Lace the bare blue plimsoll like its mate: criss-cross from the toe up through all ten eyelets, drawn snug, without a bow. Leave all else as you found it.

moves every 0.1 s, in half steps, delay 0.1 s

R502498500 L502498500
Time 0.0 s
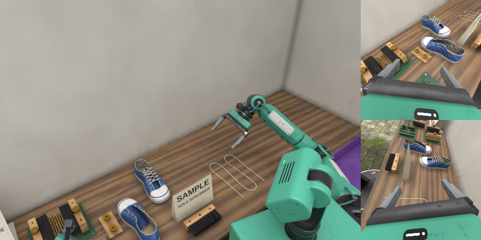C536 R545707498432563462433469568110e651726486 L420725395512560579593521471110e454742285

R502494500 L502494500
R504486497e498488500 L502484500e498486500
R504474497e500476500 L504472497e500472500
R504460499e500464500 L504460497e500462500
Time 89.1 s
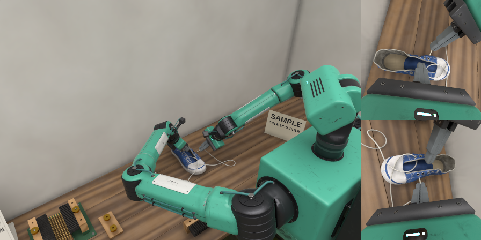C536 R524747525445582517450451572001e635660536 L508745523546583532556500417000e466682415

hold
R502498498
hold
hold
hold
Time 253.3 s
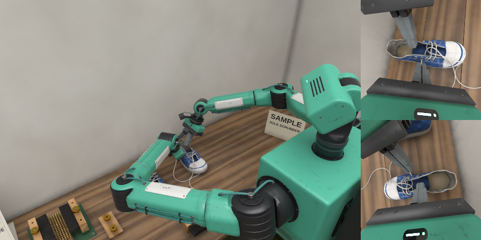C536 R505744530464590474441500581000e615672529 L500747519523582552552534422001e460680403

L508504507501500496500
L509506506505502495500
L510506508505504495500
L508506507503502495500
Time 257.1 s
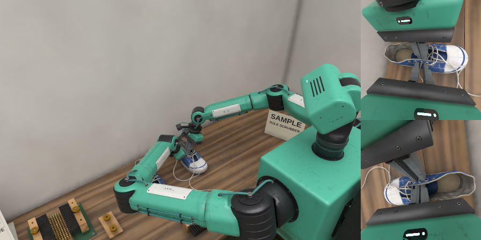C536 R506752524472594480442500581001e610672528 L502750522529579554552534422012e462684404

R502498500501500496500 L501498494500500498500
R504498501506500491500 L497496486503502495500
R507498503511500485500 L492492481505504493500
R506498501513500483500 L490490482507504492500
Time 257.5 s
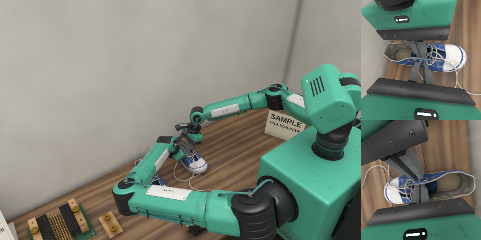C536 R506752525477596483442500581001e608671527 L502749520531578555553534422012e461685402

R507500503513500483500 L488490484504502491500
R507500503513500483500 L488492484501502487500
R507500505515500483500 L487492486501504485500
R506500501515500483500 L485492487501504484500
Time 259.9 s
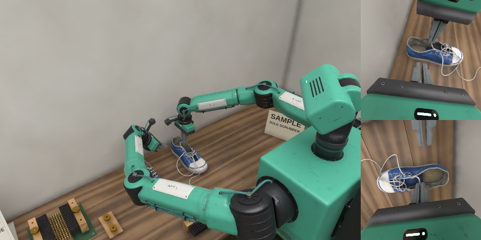C536 R503743535496600497442500581001e594663520 L480742528560569541556500417006e468687415

hold
hold
R517490484498506502500 L514494509494500509500
R532480467497512507500 L529492521486500519500
R549468453496520509500 L540488526481500526500
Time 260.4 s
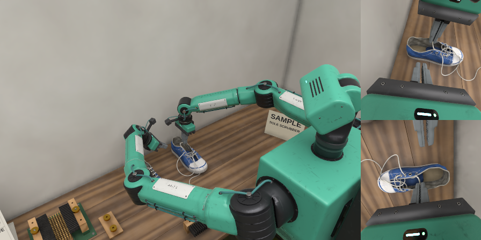C536 R504743534496600496443500582001e596662521 L481742528558571539556500417006e469686416

R562460442494526511500 L541488528479500529504
R562456436492526512500 L539490529479500529504
R553456442494524509500 L536498527481500528500
R537456453495518507500e544464513 L536518525483500526500
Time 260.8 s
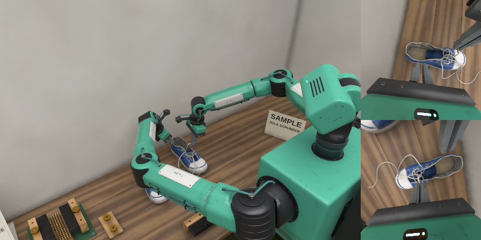C536 R516735522487599495458499591001e613654530 L489740535542587528556499417009e474677427

R524458466495512507500 L534540524484500524500
R515458474497510505500 L531558520486500521500
R512460481499508504500 L526566515489500517503
R508460482499508504500 L518560508494500509503
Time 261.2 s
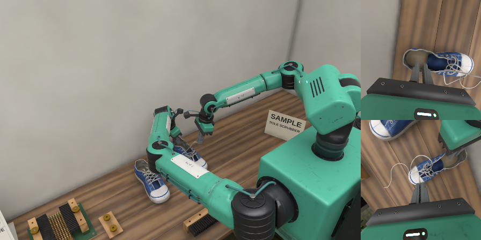C536 R522726515481598494469500595001e621646532 L496748540525595517556500417009e486676439

R508458480499508504500 L511550502497500505494
R512452477499508504500 L504538497
R517444472499510504500 L501530496
R526430466497514505500 L501516496
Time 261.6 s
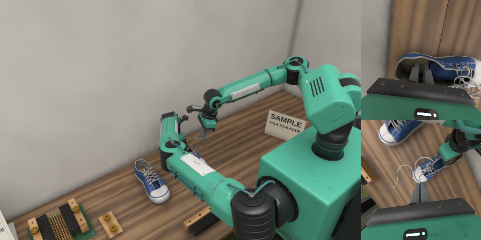C536 R524717511477597495475499597001e625641532 L499760542521597513556499417012e495681444

R533420461497516505500 L503508495
R537416460499516506500e538448494
R536414458499516506500e537444490
R536412458499518504500
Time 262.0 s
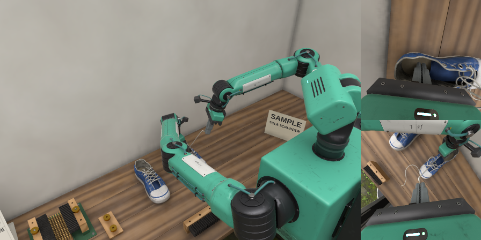C536 R531701503472596497486499599001e633631532 L499761542520597514556500417002e496682445

R536414458499518504500
R536414458499518504500
R537418460499516504500
R528434468499512504500
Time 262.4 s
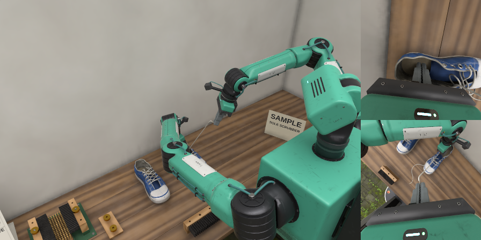C536 R539682494468595501500500600001e642620529 L499762542520597514556500417002e497682445

R520454477499508504500
R510476488e509484492
R503490493500502500500e501490496
hold
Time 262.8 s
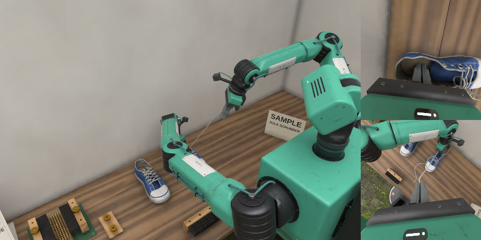C536 R543672489466594502507500600001e646614526 L499762542520597513556500417002e497682445

hold
hold
R484516499500502498500 L503482495
R465536501499504496500 L501454494
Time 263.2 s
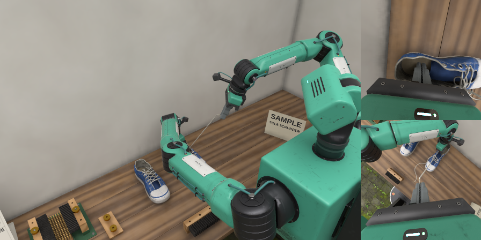C536 R543672489466594503508500600001e646613526 L499761542520597513556500417002e497682445

R446556503499506494500 L490422490505498495500
R433572502498508492500 L479402480508500490505
R427578501500508492500 L468400466510500488500
R425578503501508494500e408534491 L460408455509500486505e431460443
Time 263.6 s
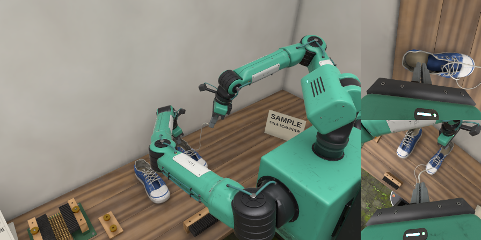C536 R530686490472596503513501599001e632617526 L496745540524595517556500417004e486675439

R427580505499510494500e409538486 L451426443507500486500
R429578504499510494500 L445442432506500489503
R429578504500508492500 L442450426506500491500
R429578504500510492500 L438450427507502492503
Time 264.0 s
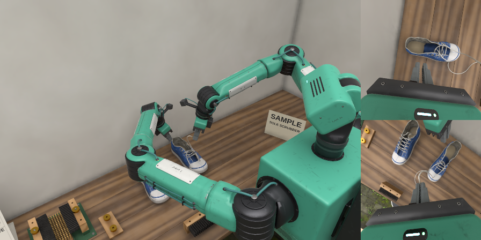C536 R514703492478597504520501598001e613625524 L484730527533592523557500418008e470668424

R438580495498516492500 L439450425504502491500
R453578481499522494500 L442450426504500491503
R478570464499530494500 L440450427504500491500
R500556449497534495500 L442452428506500491500
